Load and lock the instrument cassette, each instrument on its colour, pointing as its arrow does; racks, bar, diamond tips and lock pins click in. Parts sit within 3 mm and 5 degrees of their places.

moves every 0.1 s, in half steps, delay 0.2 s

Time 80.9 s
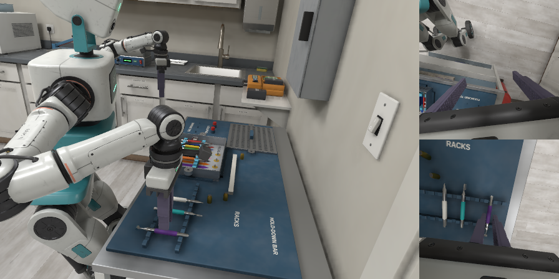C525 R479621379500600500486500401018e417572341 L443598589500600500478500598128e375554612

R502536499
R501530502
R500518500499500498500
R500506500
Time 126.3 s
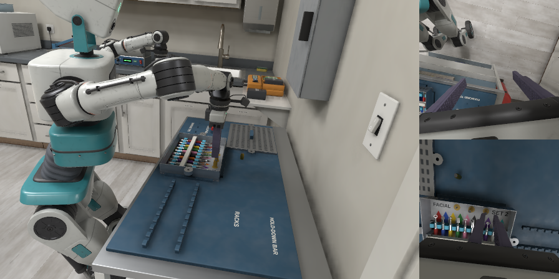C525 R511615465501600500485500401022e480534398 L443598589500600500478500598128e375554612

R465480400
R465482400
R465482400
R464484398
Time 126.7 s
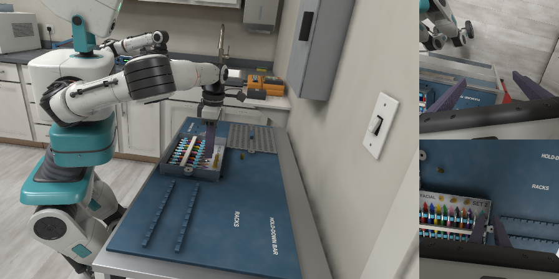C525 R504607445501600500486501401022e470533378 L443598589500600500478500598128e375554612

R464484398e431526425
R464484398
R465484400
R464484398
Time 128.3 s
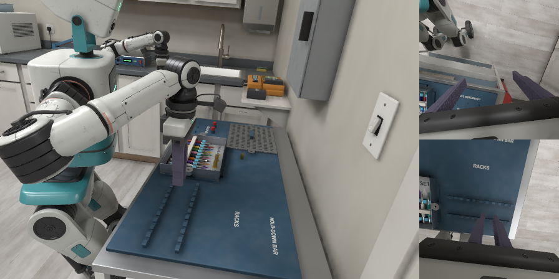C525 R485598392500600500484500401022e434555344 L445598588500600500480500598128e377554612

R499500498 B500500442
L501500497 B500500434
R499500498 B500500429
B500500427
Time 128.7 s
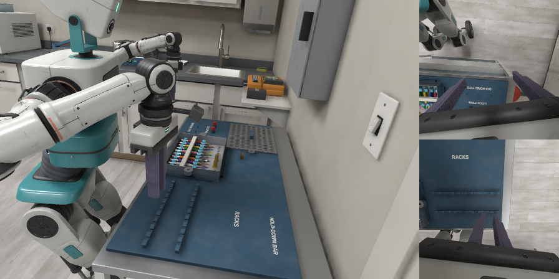C525 R472598377500600500469500405022e416555338 L462598577500600500495500600128e395553611

B500500429
B500500433
B500500440
B500500450
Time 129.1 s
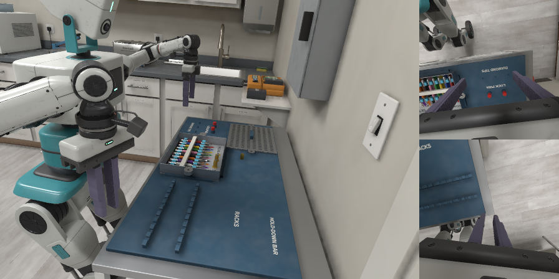C525 R449598361500600500449500414022e386555334 L483598558500600500517500599128e425553606

L501500502 B500500462
R501500502 B500500475
L499500503 B500500489
R503500501
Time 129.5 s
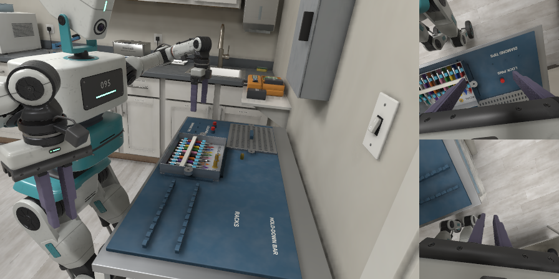C525 R432598353500600500438500422022e364555336 L494598543500600500531500595128e446553598

hold
hold
hold
L513506486500498500460
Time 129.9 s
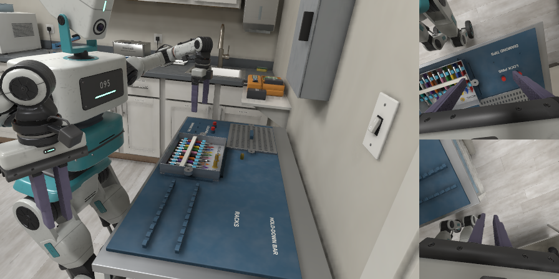C525 R431598352500600500437500422022e362555336 L494598542500600500531500595128e448553597

L528512468500496500460
L543520449500496500460
L556526434500494500500e558450453
L564528426500492500460
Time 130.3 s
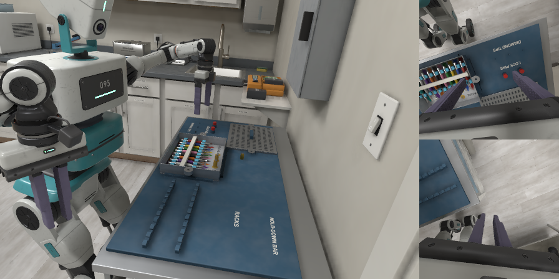C525 R431598352500600500437500422022e362555336 L498600538500600500530500596128e450550595

L565528424499494498460
L566528426498494496460
L564528426497492499467
L565528424497492499500e557482421
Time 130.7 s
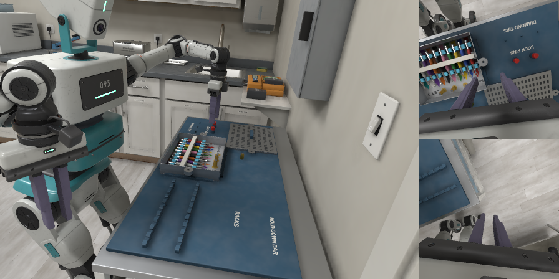C525 R431598352500600500437500422022e362555336 L512606522499600501525499597051e464539582

L565528424499492498500e552486419
L566528426499494498500e550498415
L566528426499494498500e546508415
L563526429499492498500e540514415
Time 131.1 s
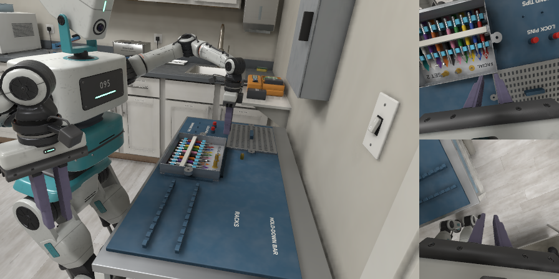C525 R431598352500600500437500422022e362555336 L526612506499600501519500598029e477535565

L555526435498494496500e532518423
L537528455498496496500
L520528476
L509516492
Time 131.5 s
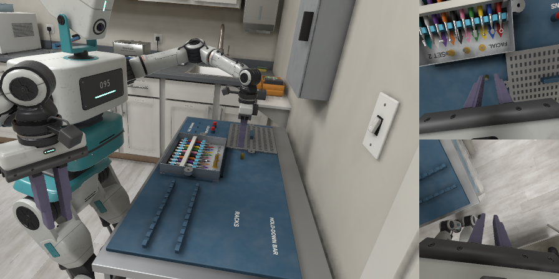C525 R431598352500600500437500422022e362555336 L539619492499600501515500599029e487538546

L504504498
hold
hold
L500516500
L500532500
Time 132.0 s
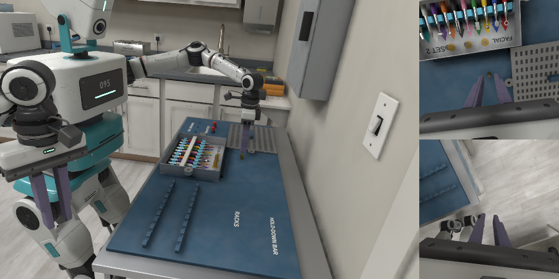C525 R431598352500600500437500422022e362555336 L540622490500600500514500599029e488541542

L500540500
L500534500
L500520500
hold
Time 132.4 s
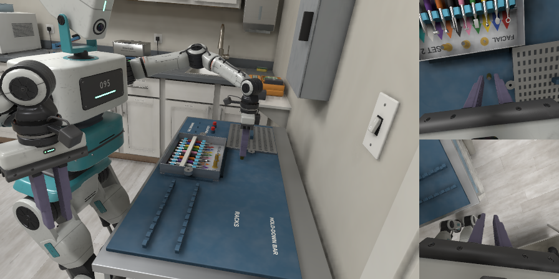C525 R431598352500600500437500422022e362555336 L541627490500600500514500599029e489543542

hold
L500500500501500502471
hold
hold
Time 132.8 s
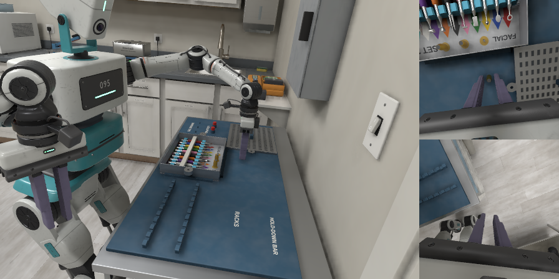C525 R431598352500600500437500422022e362555336 L541630490500600500514500599029e489545542

hold
hold
hold
hold
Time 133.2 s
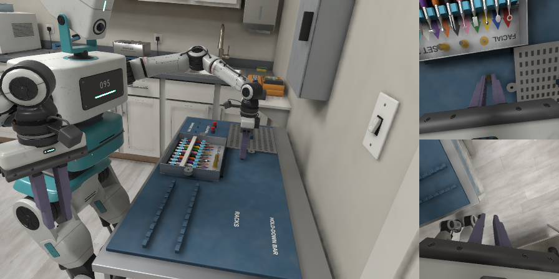C525 R431598352500600500437500422022e362555336 L541630490500600500514500599014e490545542

hold
L500480500
L498460501e493476503
L484440503e487464514
L467434505500500500500e481462528
L443450509e477466543
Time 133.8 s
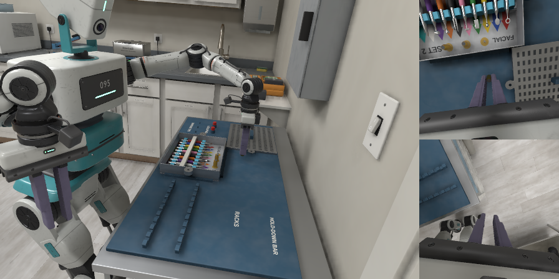C525 R431598352500600500437500422022e362555336 L540624490500600500514500599014e489542542

L421474514e475472552
L416490517e475480552
L421500514
L445514509
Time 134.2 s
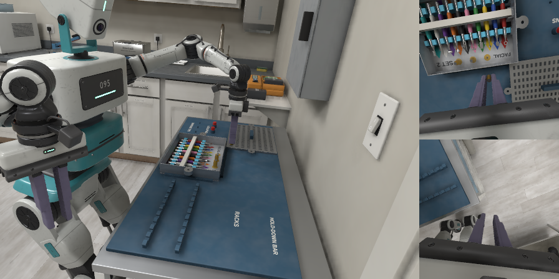C525 R431598352500600500437500422022e362555336 L527615492501600500514500599014e484535551

L472520506
L490516502
hold
hold
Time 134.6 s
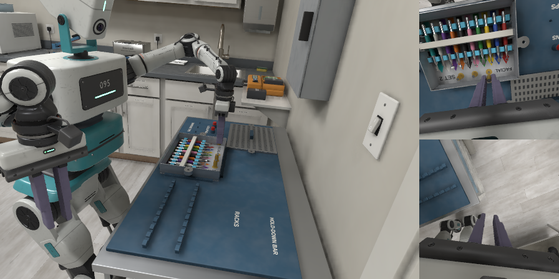C525 R431598352500600500437500422022e362555336 L516617494500600500514500599014e481534558

L500500500
L500502500
L500514500
L500528500
L500534500
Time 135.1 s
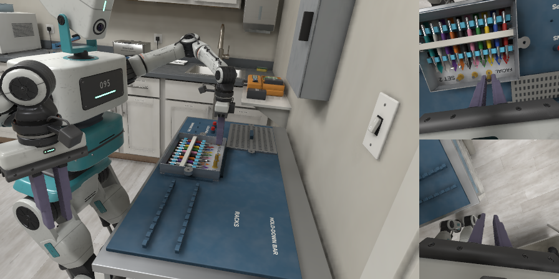C525 R431598352500600500437500422022e362555336 L516618494500600500514500599014e481534558

L500536500
L500528500
L499522498
L500520500
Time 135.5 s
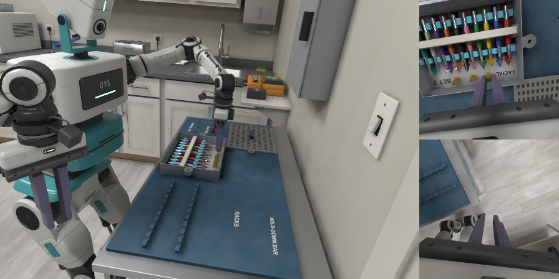C525 R431598352500600500437500422022e362555336 L516626494500600500514500599014e482537558

L500522500
L500528500
L500532500e507524501
L500532500e507526501
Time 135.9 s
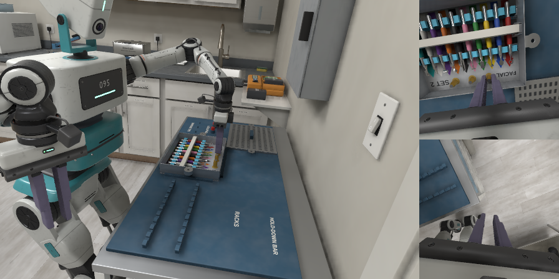C525 R431598352500600500437500422022e362555336 L516628494500600500514500599014e483539557

hold
L497512499
L496500500
L496498500
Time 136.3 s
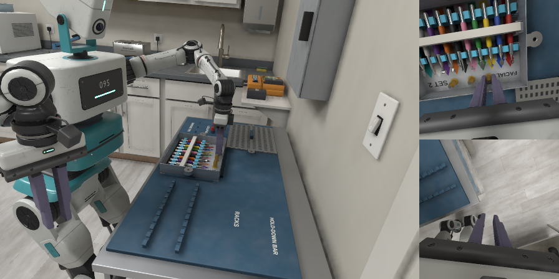C525 R431598352500600500437500422022e362555336 L517629494501600500514500599014e484541558

hold
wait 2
L496498500501500502510
L496498500501500502508
hold
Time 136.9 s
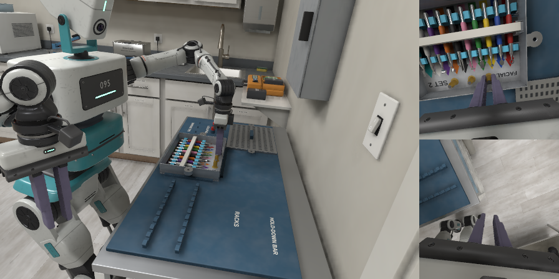C525 R431598352500600500437500422022e362555336 L517629494501600500514500599014e483541558

L500498500
L502496499
L500488500
L500476500
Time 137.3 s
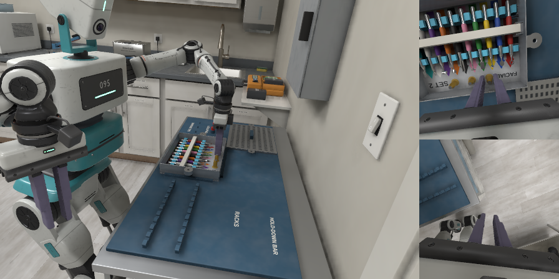C525 R431598352500600500437500422022e362555336 L516629494500600501514500599021e483541558

L498470501
L498474501
L500484500
hold
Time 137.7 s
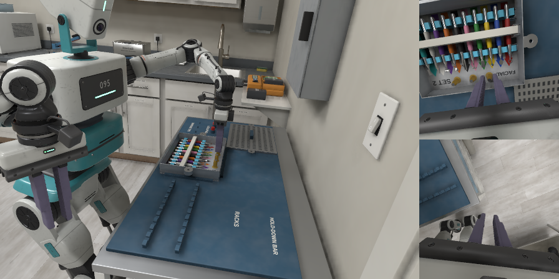C525 R431598352500600500437500422022e362555336 L516625494500600500514500599022e483540558

hold
L500500500500500500478
hold
hold
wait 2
